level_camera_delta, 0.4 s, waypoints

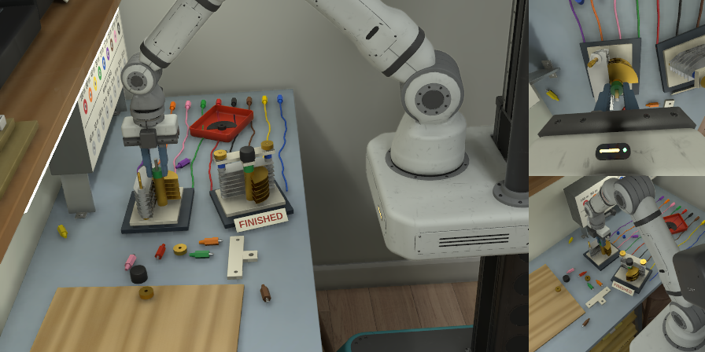R -282 813 1385, 0 100 0, 100 0 0, 21. Base. Camera 924, -3 52 85, 100 6 0

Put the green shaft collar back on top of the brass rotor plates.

R501500500500500500512
